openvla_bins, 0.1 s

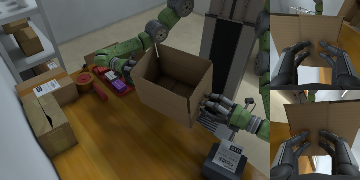R 42 -56 916, 79 39 -48, -22 -55 -81, 27, tips 19 -25 148, 18 18 146, -18 18 146, -18 -22 147. L 258 50 779, -78 -38 49, 23 56 80, 24, tips 19 19 147, 18 -20 146, -18 -24 147, -18 21 146. Base. Camera 1536, -7 -72 -69

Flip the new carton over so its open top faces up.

119 136 133 130 113 140 70 128 129 128 128 128 128 128 128 128 128 128 128 121 136 132 110 133 125 48 128 128 128 128 128 128 128 129 128 128 127 128 128 128 128
